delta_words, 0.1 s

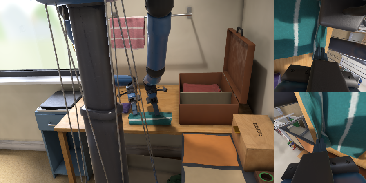R 72 700 1312, 16 76 -63, 13 61 78, 2. L -66 700 1334, 9 77 -63, -13 -62 -78, 4. Base. Camera 1516, -3 38 92, 100 8 0

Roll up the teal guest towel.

R right 1 down 7 away 7 tipaway 2 open 3 L right 2 down 6 away 6 tipaway 2 open 2 B500500500
